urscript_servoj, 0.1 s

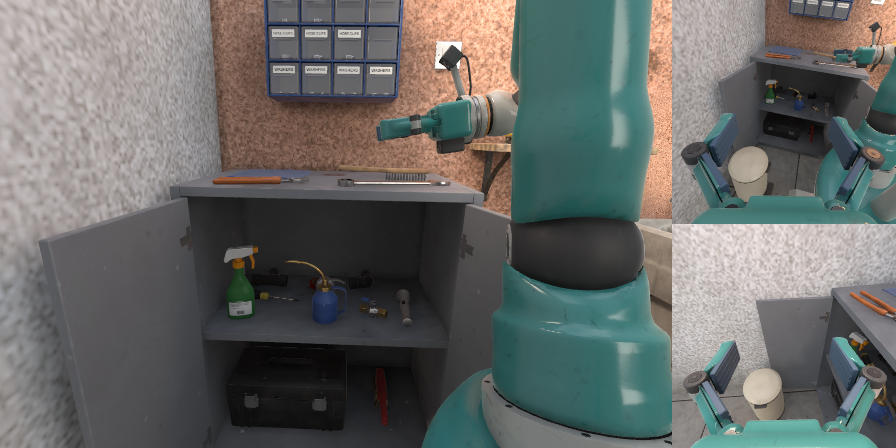R joints 111 -24 143 75 100 40, 230 -421 1029, 99 -3 -16, -4 -100 -3, 96. L joints 10 -7 135 70 72 55, 343 73 1055, 19 -98 -11, -98 -20 6, 96. Torso joints 400. Camera 278 112 1018, 3 -97 -26, -100 -4 2
servoj([1.9424, -0.4166, 2.4965, 1.3070, 1.7461, 0.6948]) # right
rq_move(0) # right
servoj([0.1685, -0.1173, 2.3541, 1.2274, 1.2618, 0.9537]) # left
rq_move(0) # left
set_torso([0.400])

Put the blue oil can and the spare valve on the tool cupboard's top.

servoj([1.8322, -0.3900, 2.4714, 1.3134, 1.5422, 0.8152]) # right
servoj([0.1683, -0.1169, 2.3544, 1.2277, 1.2613, 0.9529]) # left
